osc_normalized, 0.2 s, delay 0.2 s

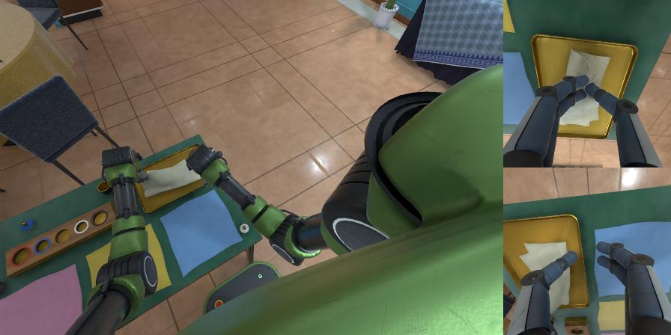R 542 -101 101, 0 0 -100, -100 2 0, 28, tips 0 -23 145, 12 22 147, -12 22 146. L 677 110 102, 0 0 -100, 100 -1 0, 0, tips 0 5 145, 12 -6 146, -12 -6 147. Base. Head -32 60. Camera 91 -35 902, 42 -27 -87, -53 -85 0

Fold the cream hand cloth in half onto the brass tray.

[0.000, 0.000, 0.000, 0.000, 0.000, 0.000, 0.55, 0.000, 0.000, 0.000, 0.000, 0.000, 0.000, 0.000, 0.000, 0.000, -0.116, 0.029, 0.002, 0.000, 0.000, 0.000, 1.00, 0.000, 0.000, 0.000, 0.000, 0.000, 0.000, 0.000, 0.000, 0.000, 0.000, 0.000, 0.000, 0.000, 0.000]
